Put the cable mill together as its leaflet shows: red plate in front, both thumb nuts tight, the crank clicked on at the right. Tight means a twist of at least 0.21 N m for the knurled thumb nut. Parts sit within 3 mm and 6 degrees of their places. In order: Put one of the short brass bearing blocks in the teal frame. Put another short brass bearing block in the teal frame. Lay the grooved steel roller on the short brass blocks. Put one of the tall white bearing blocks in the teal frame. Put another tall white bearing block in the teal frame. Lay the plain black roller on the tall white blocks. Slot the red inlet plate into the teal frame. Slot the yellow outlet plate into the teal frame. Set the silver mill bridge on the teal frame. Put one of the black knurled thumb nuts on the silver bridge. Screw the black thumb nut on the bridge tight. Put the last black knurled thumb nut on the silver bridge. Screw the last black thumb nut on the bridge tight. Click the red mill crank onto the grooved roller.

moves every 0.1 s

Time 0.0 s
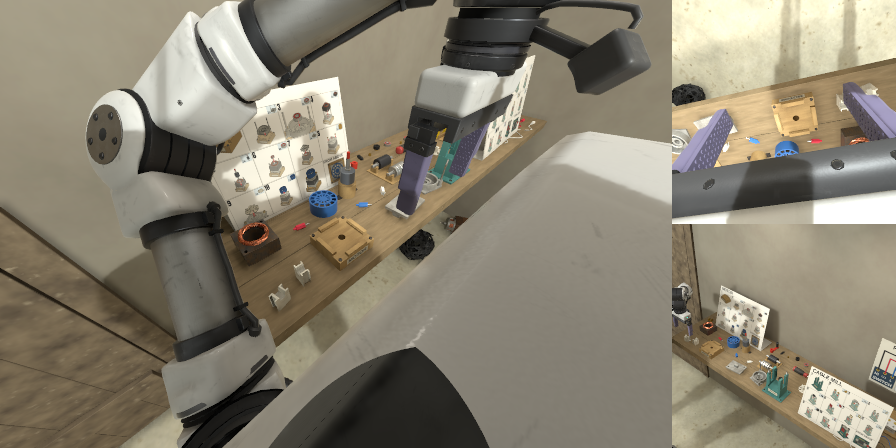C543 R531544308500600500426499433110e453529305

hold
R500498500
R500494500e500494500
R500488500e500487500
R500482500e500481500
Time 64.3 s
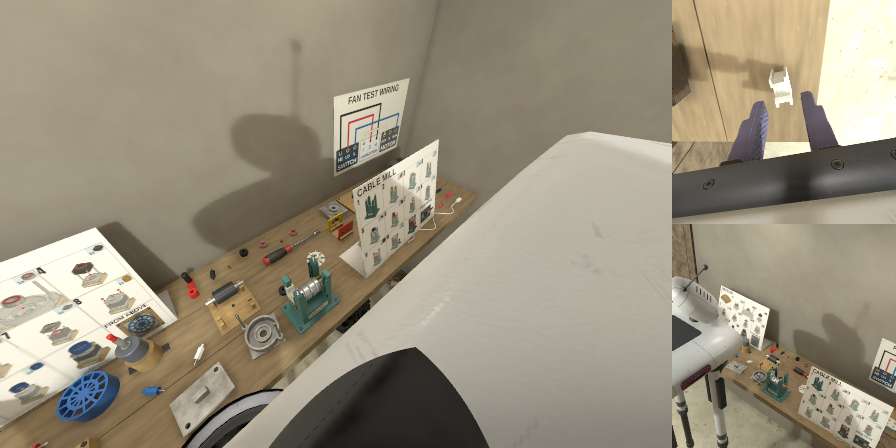C543 R356637193500600501583500444033e441579165

R500504500
hold
hold
R499509502500499500500
R499517503499499500500
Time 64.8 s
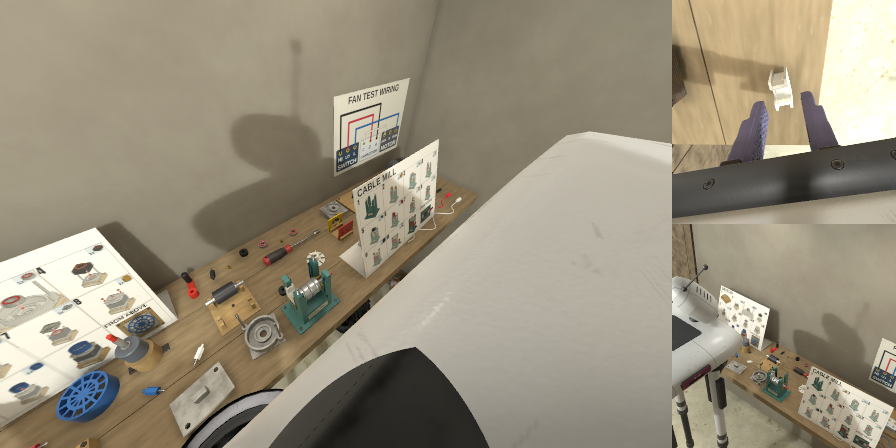C543 R356640193500600501583501445033e441580165

R499519503499499500500
R500516502
R500513500
R500510499
R500506500
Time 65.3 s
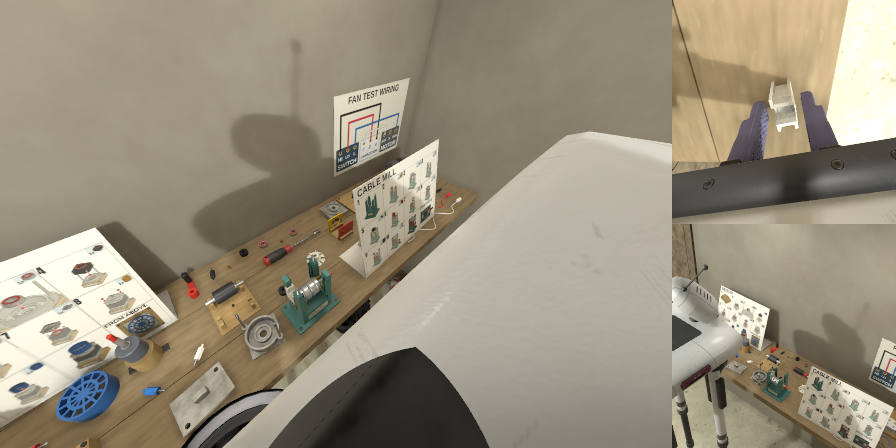C543 R355648194500600500584500445033e440584166

hold
hold
R500500500500500500477
hold
hold
hold
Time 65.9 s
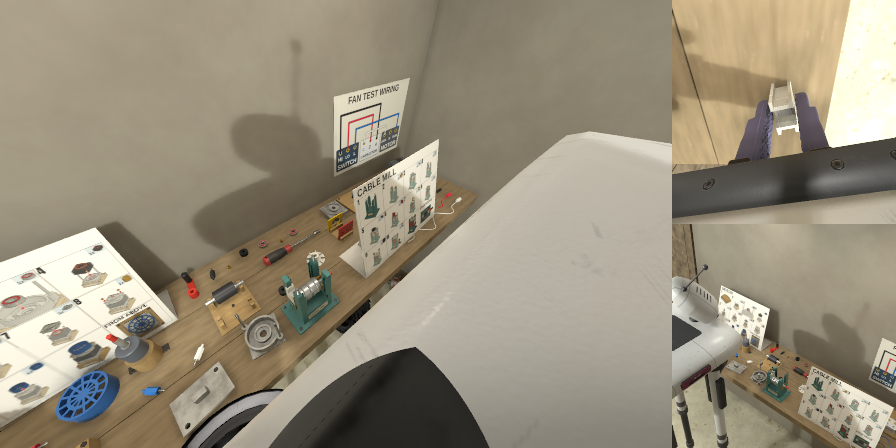C543 R355648194500600500584500445019e440584165

hold
hold
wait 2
R500484500
R501467502
R505459512500503500500
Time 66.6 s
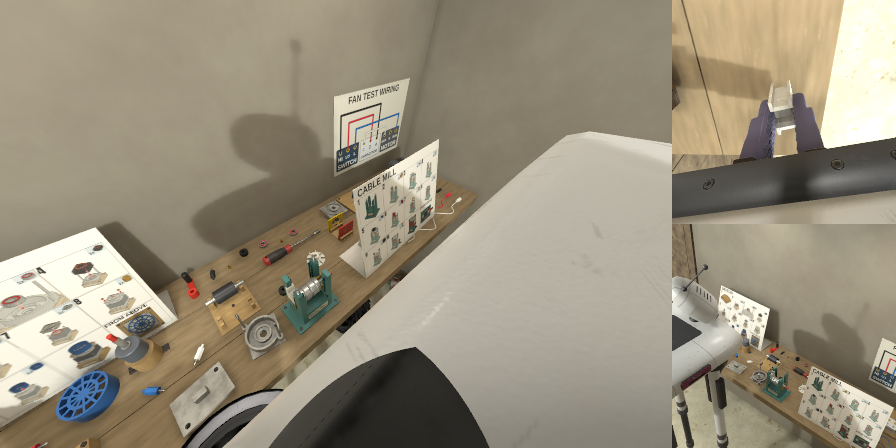C543 R356642194500600500584500445018e440581165

R510461525500507500500e499483501
R515467536500510500500e498486502
R519474542500511499500e497488503
R521479545500511499500
R522482546501512500500
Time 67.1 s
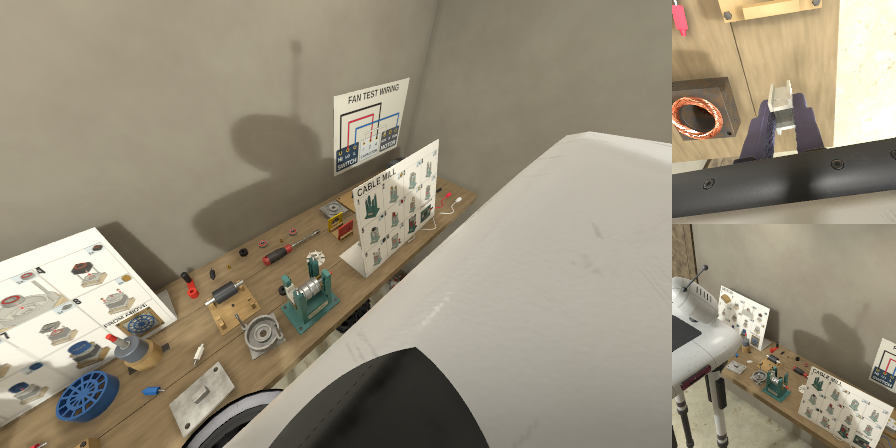C543 R364625213500600499573500432018e439573166

R524483546501512500500
R525484546500513499500
R526485545500514499500
R527487544500514499500
R529488544501515500500
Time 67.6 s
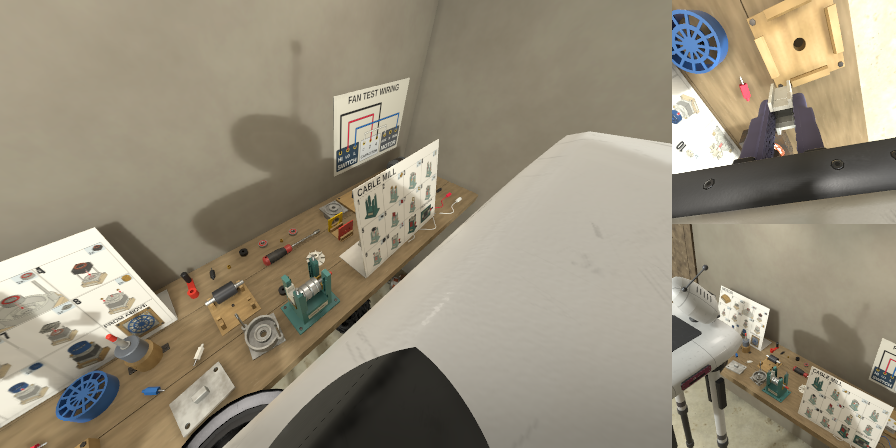C543 R377617237500600499554499416018e435568170

R530488544501515500500
R531488543500515499500
R531489542500515499500
R533490542501516500500
R534491541501516500500
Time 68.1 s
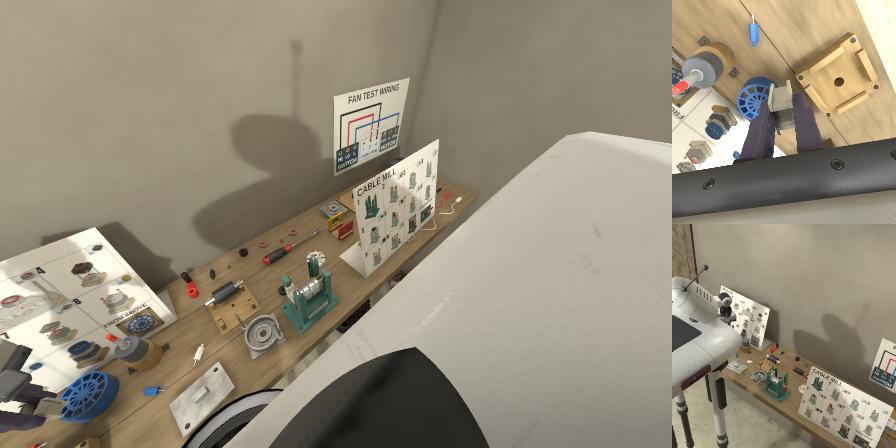C543 R393611260499600499528500404018e427564178

R535490540500516499500
R536491539500516499500
R538492538500517500500
R539492537500517500500
R539492536500516499500
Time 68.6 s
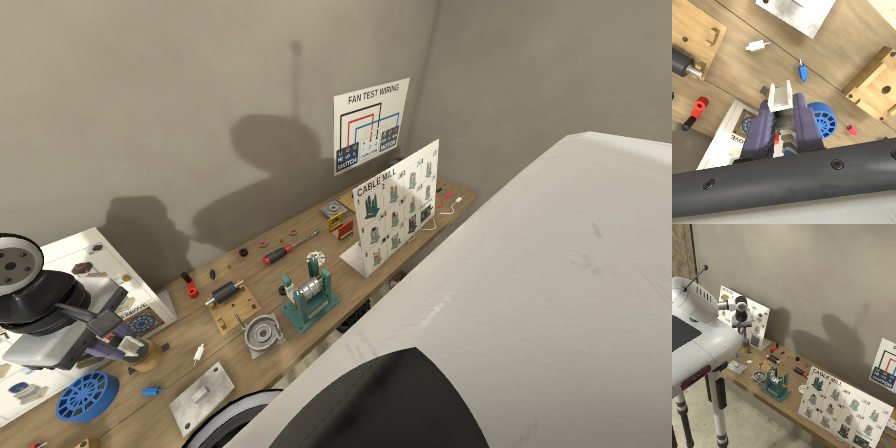C543 R413606281499600499498499400018e416559193

R540493535501516499500
R542493533501516499500
R543493532500515500500
R544494531500515500500
R544495531500515499500
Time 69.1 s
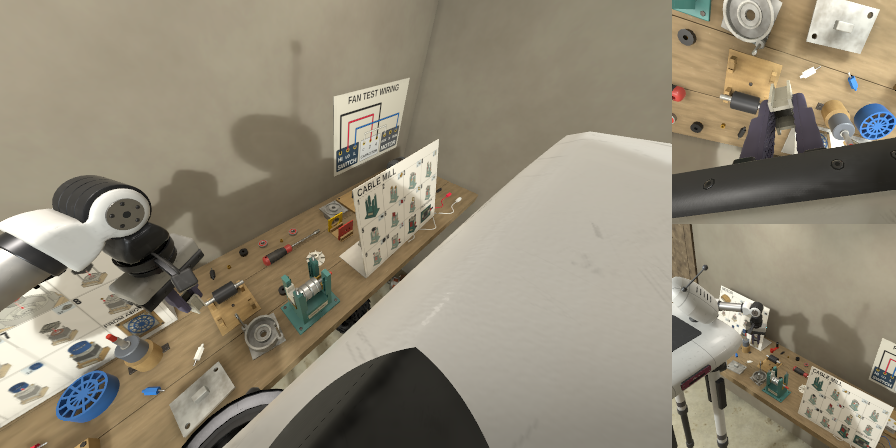C543 R435602299499600499469499405018e408554215

R545495530500515499500
R546496529501514500500
R547497527501514500500e500486551
R548497526500514499500e504485552
R548498525500513499500e504498558
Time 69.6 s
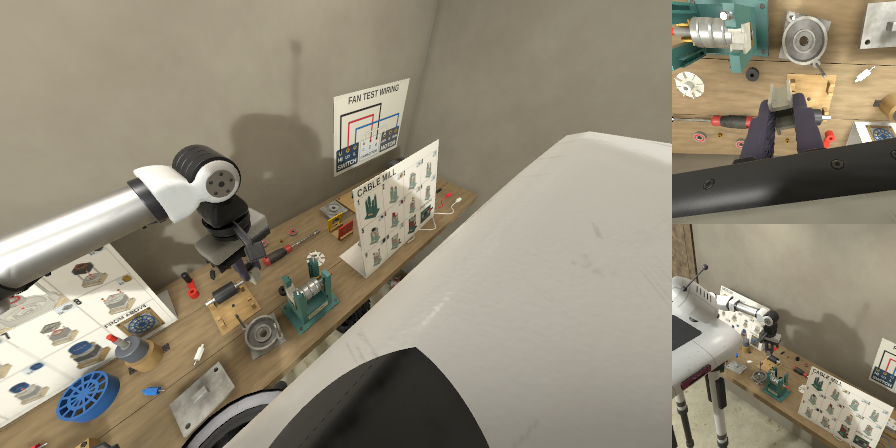C543 R459601315499600499445499416018e406547243

R549500524500512499500e505509562
R549502523500511499500e511505560
R548503521500510500500
R544507517501509500500
R537511514501507500500e515508542
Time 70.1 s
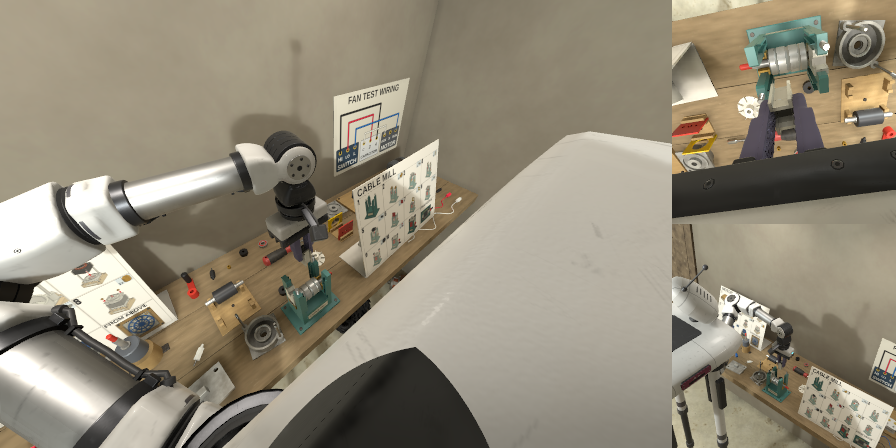C543 R484602327499600499430499429018e413547274

R522517508500505499500e506522530
R508520503500502499500e499523515
R501514500
hold
R500500500
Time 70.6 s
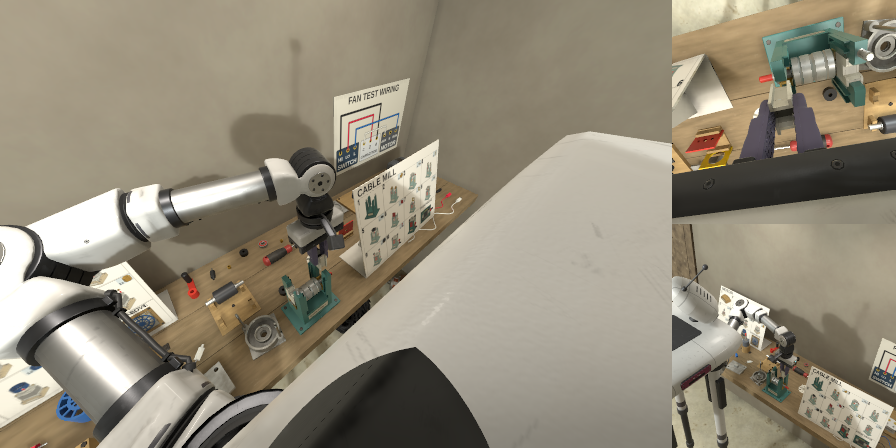C543 R490609329500600499427500432018e414555282

hold
hold
hold
R500500500501500501500
R500501499
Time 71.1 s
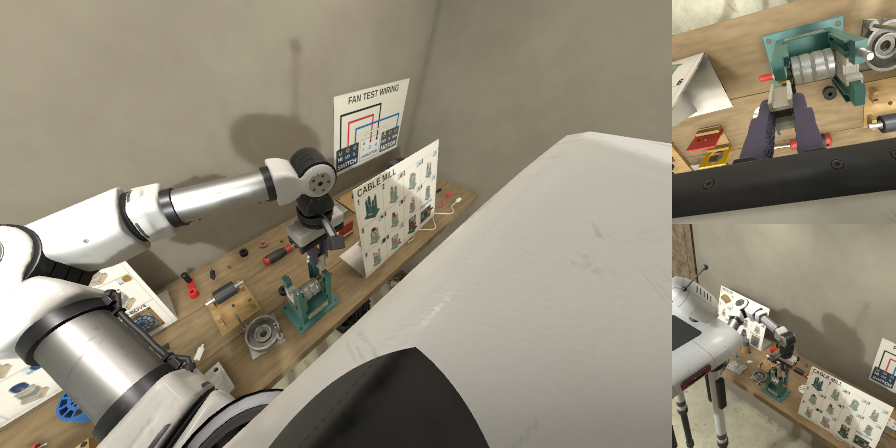C543 R490609329499600500427500432018e414554282

R500502499501500501500
R500504500
R500505500
R500506500
R500505500
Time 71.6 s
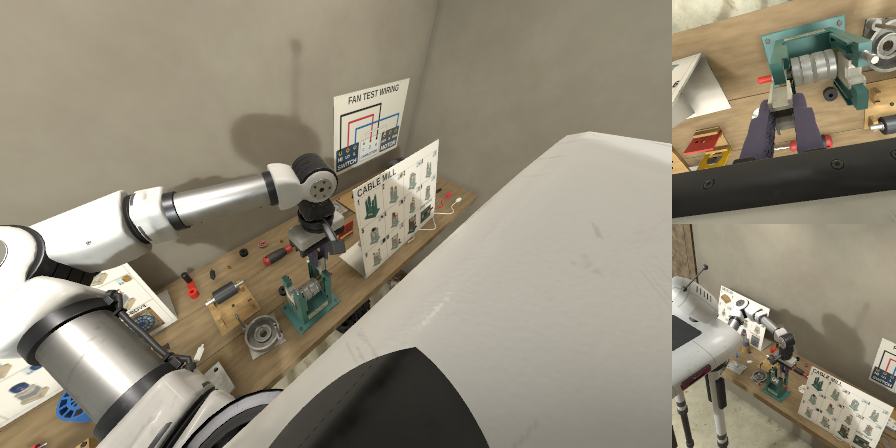C543 R490611329499600501427500432018e414555282

R500503500
hold
hold
R500509499
R499519499
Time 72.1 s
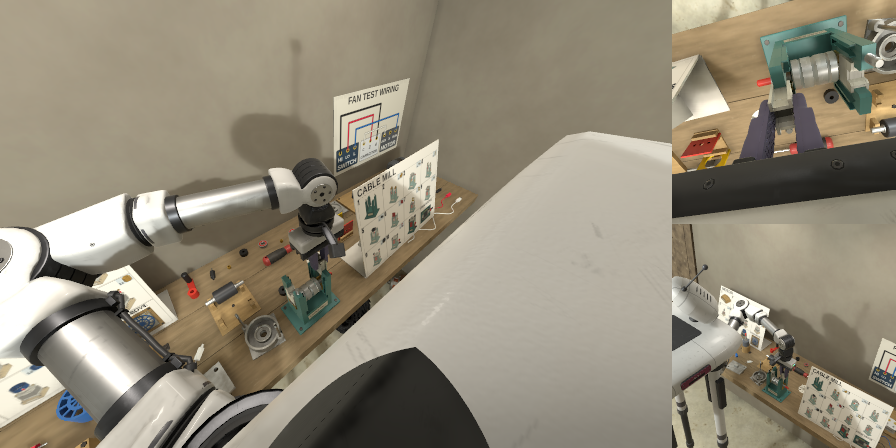C543 R490615329498600501427499432018e414556282

R500522500
R500520500500500500500
R500517499
R500514499
R500511499
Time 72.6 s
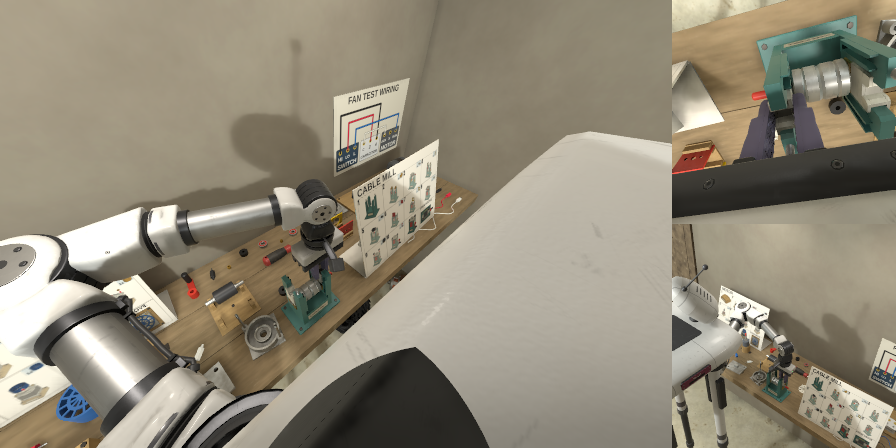C543 R490624329499600501426500432018e413560283

R500508499500501500510
hold
R499502499500500500500
hold
hold
